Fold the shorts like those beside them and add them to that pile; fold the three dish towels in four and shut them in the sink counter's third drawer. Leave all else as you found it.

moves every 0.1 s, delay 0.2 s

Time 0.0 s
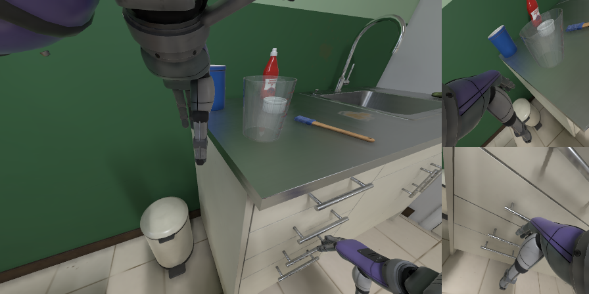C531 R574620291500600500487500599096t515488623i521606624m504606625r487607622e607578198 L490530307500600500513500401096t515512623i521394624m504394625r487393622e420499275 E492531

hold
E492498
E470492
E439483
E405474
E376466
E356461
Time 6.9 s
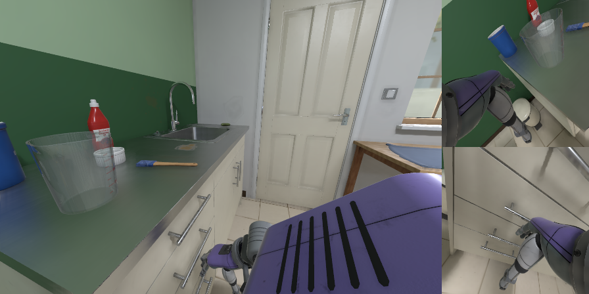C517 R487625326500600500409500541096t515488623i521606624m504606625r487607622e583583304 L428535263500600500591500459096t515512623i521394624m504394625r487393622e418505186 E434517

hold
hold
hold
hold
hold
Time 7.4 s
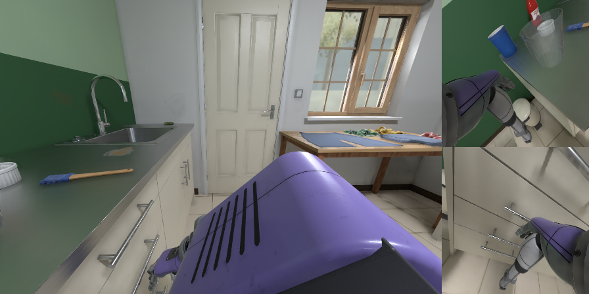C517 R465625320500600500402500519096t515488623i521606624m504606625r487607622e563583322 L422535245500600500598500481096t515512623i521394624m504394625r487393622e430505169 E421517

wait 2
B498500500
B491500500
B479500500
B466500500
B454500501
B446500501
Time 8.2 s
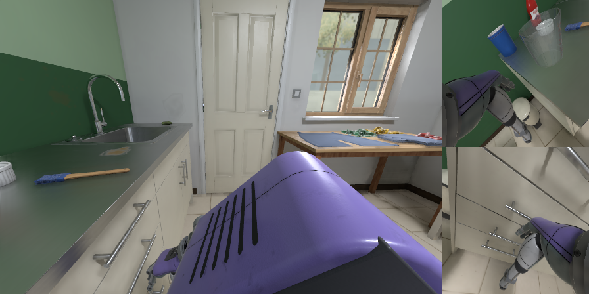C517 R465625320500600500402500519096t515488623i521606624m504606625r487607622e564583322 L422535245500600500598500481096t515512623i521394624m504394625r487393622e431504169 E421517

B439500501
B436500500
B434500500
B436500501
B441500501
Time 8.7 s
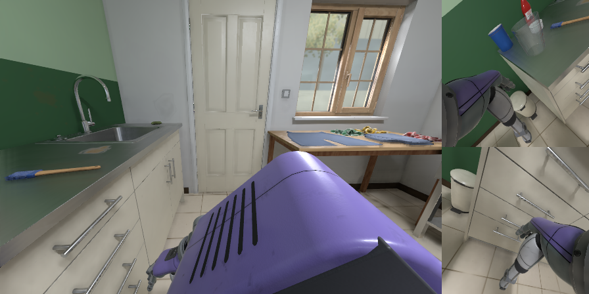C517 R465625320500600500402500519096t515488623i521606624m504606625r487607622e567583321 L422535245500600500598500481096t515512623i521394624m504394625r487393622e434504168 E421517

B446500501
B455500500
B466500500
B478500500
B490500500
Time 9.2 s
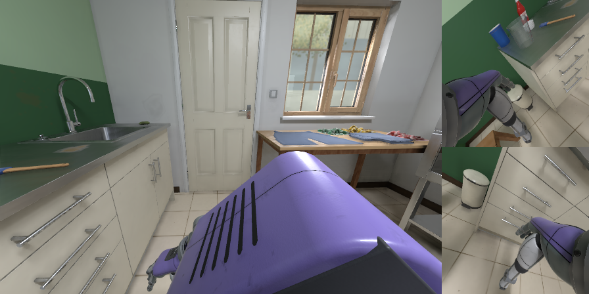C517 R464625320500600500402500519096t515488623i521606624m504606625r487607622e564583322 L422535245500600500598500481096t515512623i521394624m504394625r487393622e431505169 E420517

B498499497
B500497490
B498495482
B496494474
B494492466
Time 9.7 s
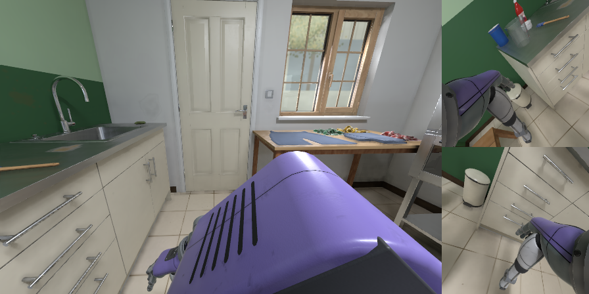C517 R465625320500600500402500519096t515488623i521606624m504606625r487607622e564583322 L422535245500600500598500481096t515512623i521394624m504394625r487393622e430504170 E421517

B494490459
B493488452
B492486446
B491484439
B490483434
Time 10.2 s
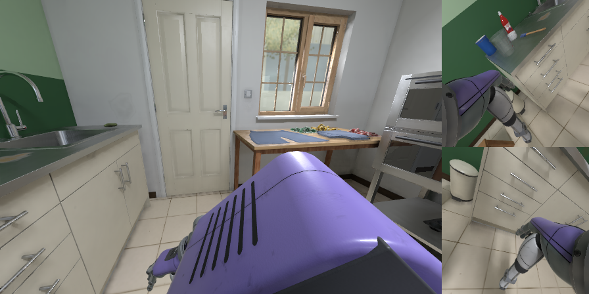C517 R465625320500600500402500519096t515488623i521606624m504606625r487607622e566583322 L422535245500600500598500481096t515512623i521394624m504394625r487393622e430504172 E421517

B489483430
B489482424
B488481421
B488480418
B488479417
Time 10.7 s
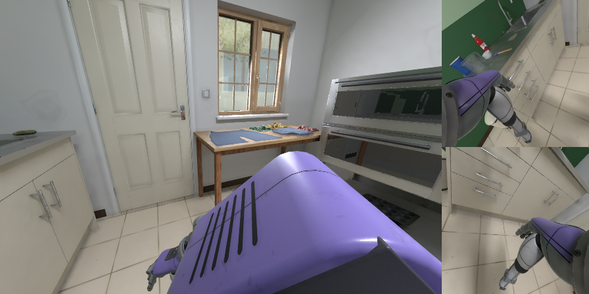C517 R464625320500600500402500519096t515488623i521606624m504606625r487607622e567583322 L422535245500600500598500481096t515512623i521394624m504394625r487393622e429505173 E421517

B487479415
B487479415
B487479414
B487479416
B487480417
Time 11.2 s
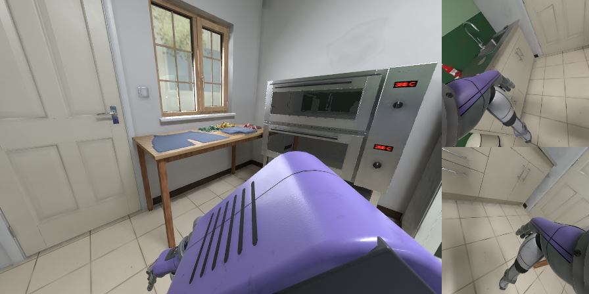C517 R464625320500600500402500519096t515488623i521606624m504606625r487607622e567583322 L422535245500600500598500481096t515512623i521394624m504394625r487393622e429504173 E421517

B488480419
B489481421
B489482427
B490483432
B491484437
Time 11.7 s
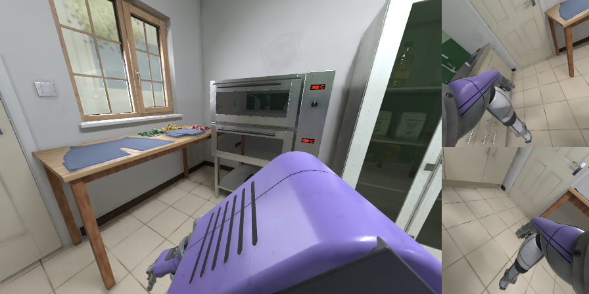C517 R464625320500600500402500519096t515488623i521606624m504606625r487607622e566583322 L422535245500600500598500481096t515512623i521394624m504394625r487393622e430504172 E421517

B492485440
B492487447
B493488453
B494490461
B496492468
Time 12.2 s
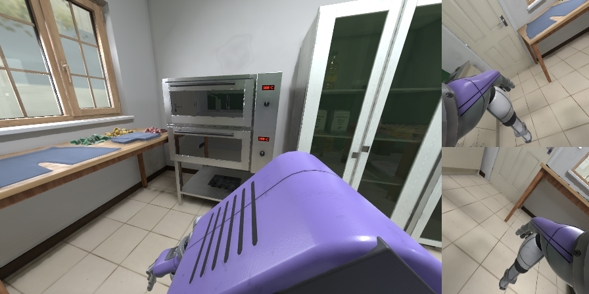C517 R464625320500600500402500519096t515488623i521606624m504606625r487607622e565583322 L422535245500600500598500481096t515512623i521394624m504394625r487393622e430504171 E421517

B497494475
B498496484
B499498492
hold
hold
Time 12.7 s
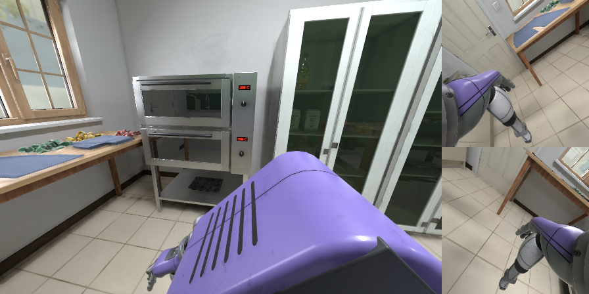C517 R464625320500600500402500519096t515488623i521606624m504606625r487607622e563583322 L422535245500600500598500481096t515512623i521394624m504394625r487393622e430504169 E421517

hold
hold
hold
E509502
E532507
E565514
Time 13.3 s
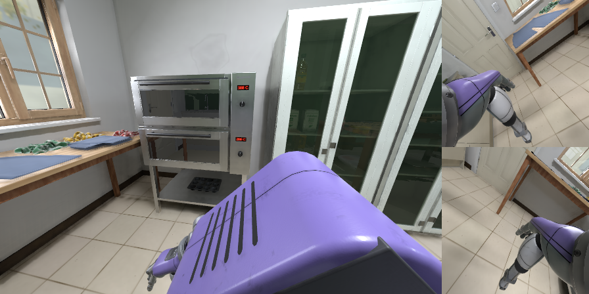C517 R465625320500600500402500519096t515488623i521606624m504606625r487607622e563583321 L422535246500600500598500481096t515512623i521394624m504394625r487393622e430504169 E421517

E598521
E624526
E636528
E633528
E615524
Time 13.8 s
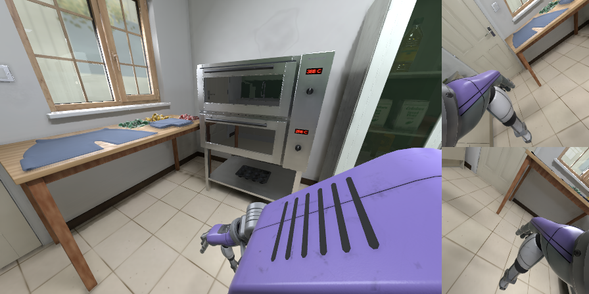C523 R512623325500600500423500563096t515488623i521606624m504606625r487607622e600580280 L440533280500600500577500437096t515512623i521394624m504394625r487393622e410502209 E449523

E583518
hold
hold
hold
hold
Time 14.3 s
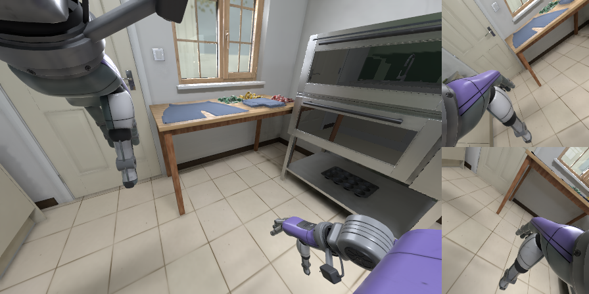C528 R551621311500600500456500590096t515488623i521606624m504606625r487607622e612579234 L466531300500600500544500410096t515512623i521394624m504394625r487393622e410500248 E474529

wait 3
R500499500 L500499500
R500497500 L500497500
R500493500e500494500 L500493499e501499503
R500489500e500489500 L501489499e501497504
R500486500e501486500 L501485500e502493502
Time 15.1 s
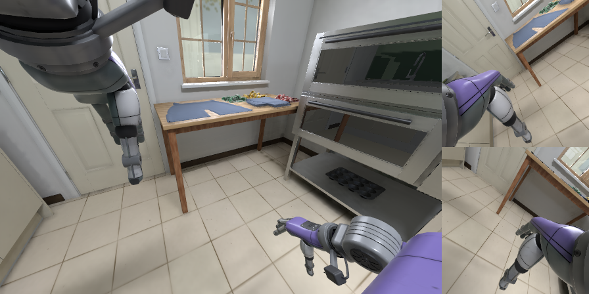C528 R552620311500600500457500590096t515488623i521606624m504606625r487607622e612578233 L467530300500600500543500410096t515512623i521394624m504394625r487393622e410500249 E474529

R500483500e501484500 L500483500e502489501
R500478500e501481500 L500479500e502485500
R500475500e501478501 L500475500e503483499
R500474500e502478502 L500473500e503482499
R500472501e502478502 L500472500e504481499
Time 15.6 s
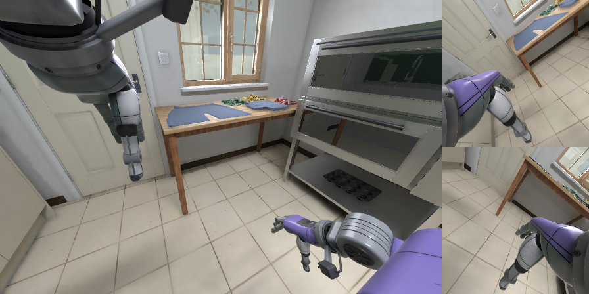C528 R550621314500600500457500590096t515488623i521606624m504606625r487607622e611579236 L465531303500600500543500410096t515512623i521394624m504394625r487393622e410504252 E474529

R500474501501500500500e502479502 L500475500501500500500e503481499
R500477500e502480501 L500477500e502482498
R499481499e501482501 L500481500e502484499
R500480500e500483501 L500480500e503483499
R500480501e500483501 L500480500e502483499
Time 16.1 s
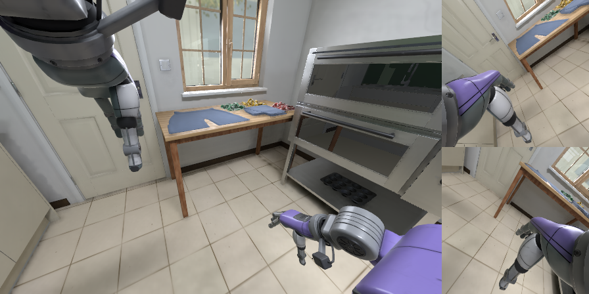C528 R549620317500600501457499590096t515488623i521606624m504606625r487607622e610580240 L464529306500600501543501410096t515512623i521394624m504394625r487393622e410507254 E474529

R500479501e501482501 L500479500e503482499
R500479500e501481501 L500479500e503482499
R500480500e501481501 L500480500e502483499
R500479500e500482501 L500479500e503482499
R500479500e500482501 L500479500e503481499
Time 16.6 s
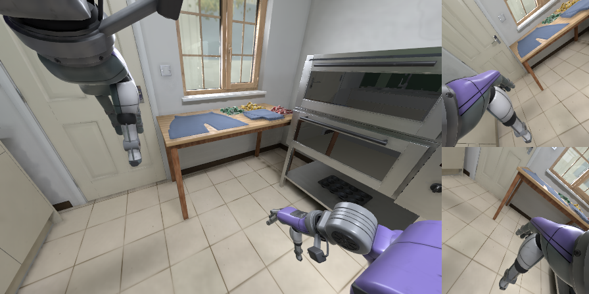C528 R548619319500600501457499590096t515488623i521606624m504606625r487607622e610581243 L463529308500600501543501410096t515512623i521394624m504394625r487393622e410508256 E474529

R500479500e500481501 L500479500e502481499
R500478500e501480501 L500478500e503481499
R500478500e500480501 L500478500e503481499
R500477500e500480501 L500477500e503480498
R500476501e500480501 L500476500e503480498
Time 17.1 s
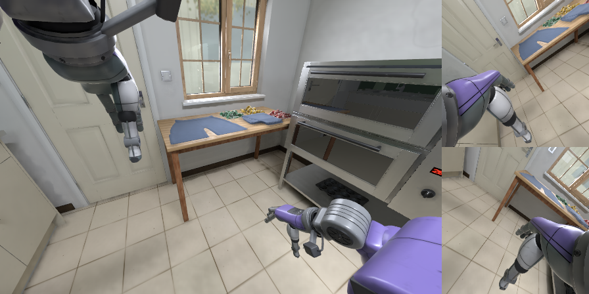C528 R547619321500600501457499590096t515488623i521606624m504606625r487607622e609582246 L462529310500600501543501410096t515512623i521394624m504394625r487393622e410509257 E474529

R499476501500500501500e500479501 L500476500e503479498
R499476501e500479501 L500476500501500501500e503478497
R500477500e500479500 L500477499e503479497
R501478500e500479500 L500477499e503479496
R500478500e500479500 L500477500e503478496
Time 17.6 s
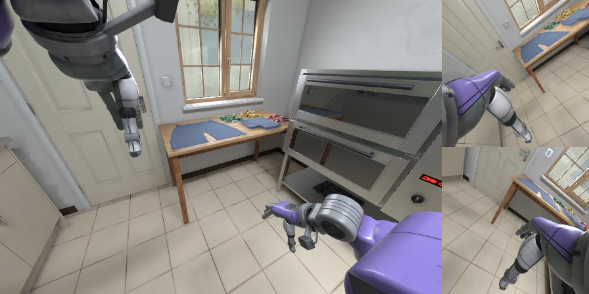C528 R545619325499600501457498590096t515488623i521606624m504606625r487607622e607584249 L461528313499600502543502410096t515512623i521394624m504394625r487393622e410511259 E474529

R500478500e500479500 L500478500e503479495
R500477500e500479499 L500477499e503478494
R500477500e500479499 L500477499e504478494
R500477500501500500500e500479499 L500477500e505478493
R500478500e500480499 L501478500e505479493
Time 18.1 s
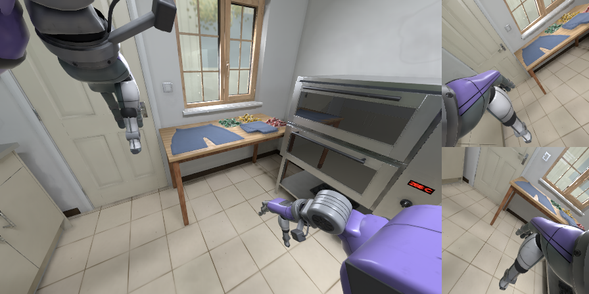C528 R543620330499600501457498590096t515488623i521606624m504606625r487607622e605586254 L458530317499600502543502410096t515512623i521394624m504394625r487393622e410513261 E474529

R500480500e499481500 L501481500e505481492
R500481499e499481500 L500481500e506482491
R500483499499500500500e499482499 L499484500e506484490
R500487499e498484499 L499488501e507486488
R500491499e498489499 L499492501499500500500e507492491
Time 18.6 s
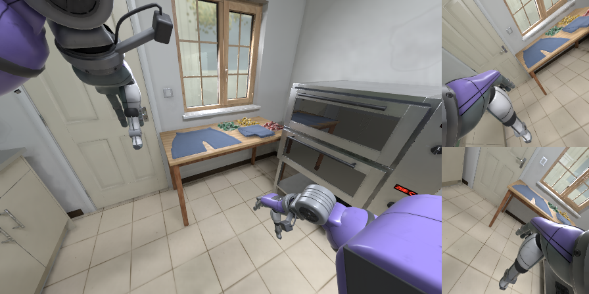C528 R539622337499600502457498590096t515488623i521606624m504606625r487607622e601589261 L455531325499600501543502410096t515512623i521394624m504394625r487393622e409516264 E474529

R501495499499500499500e500493500 L500496502499500499500e506499497
R501501498 L499503502e502505502
L499500501e501503502
hold
hold
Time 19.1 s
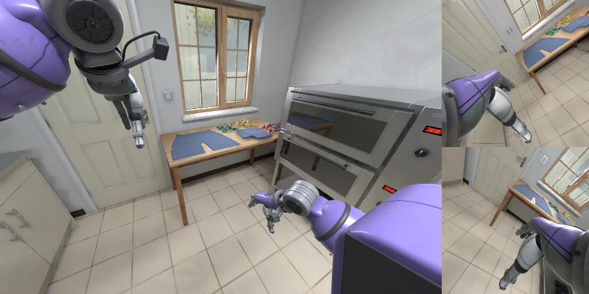C528 R537626342500600500457500590096t515488623i521606624m504606625r487607622e598592266 L451536332500600500543500410096t515512623i521394624m504394625r487393622e408521268 E474529

R500499501500500500500 L501498499500500500500
R500499501 L500499499
R500497500500499500500 L491510491e486498488
R500495499500498500500 L480524480500501500500e470498472
R499495498500498500500 L474530472500502500500e464506466
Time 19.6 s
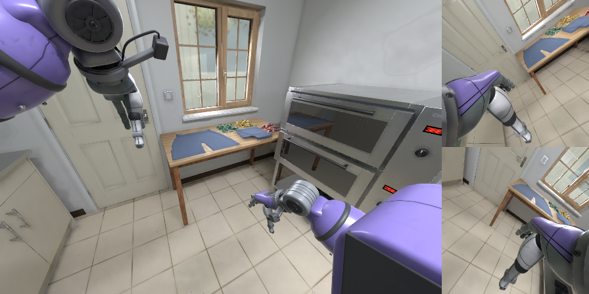C528 R537626342500600500457500590096t515488623i521606624m504606625r487607622e598592267 L451536331500600500543500410096t515512623i521394624m504394625r487393622e406521266 E474529

R499494499500498500500 L473532470500502500500e466516466
R500495499500498500500 L473534472500502500500
R500495500500498500500 L474532473500502500500
R500496499500498500500 L473533472499502500500
R500495499500497500500 L473534471499502500500
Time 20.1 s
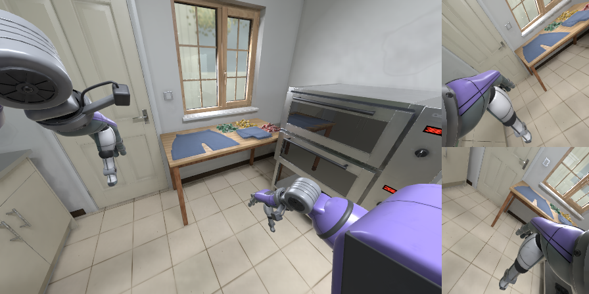C528 R537623342500600500453500588096t515488623i521606624m504606625r487607622e599590268 L438553317500600501540501408096t515512623i521394624m504394625r487393622e389529248 E474529

R500495498500497500500 L473533472500502500500
R500495499500498500500 L473533473500502500500
R499495499500498500500 L474532473500502500500
R499494500500498500500 L473533472500502500500
R500495499500498500500 L473533472500502500500
